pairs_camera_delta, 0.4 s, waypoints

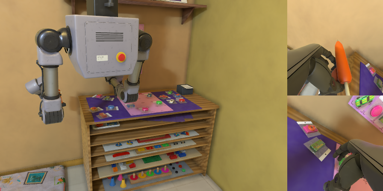R -224 -3 1693, -4 95 31, -11 -32 94, 68, tips 15 5 125, 24 88 126, 5 89 126, -11 40 65, -27 38 59. L -593 -3 1421, 64 27 72, 76 -10 -64, 29, tips 15 -15 124, 23 -74 126, 5 -45 63, -12 -43 55, -28 -40 51. Base. Camera 1357, 4 -94 -32

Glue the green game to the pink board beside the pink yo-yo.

R: position x=-84 y=-25 z=+61 rotation rx=-0.2 ry=+9.3 rz=+3.0 grip=-1 thumb thumb_x=+0 thumb_y=+1 thumb_z=+0 index index_x=+0 index_y=+0 index_z=+0 middle middle_x=+0 middle_y=+0 middle_z=+0 ring ring_x=+0 ring_y=+0 ring_z=+1 little little_x=+0 little_y=+0 little_z=+0 | L: position x=+0 y=-1 z=+0 rotation rx=+0.0 ry=+0.1 rz=+0.0 grip=-16 thumb thumb_x=+3 thumb_y=-12 thumb_z=-1 index index_x=-1 index_y=+14 index_z=-3 middle middle_x=+0 middle_y=+0 middle_z=+0 ring ring_x=+0 ring_y=+0 ring_z=+0 little little_x=+0 little_y=+0 little_z=+0 | base forward=+0 left=+0 turn_left=+0.0
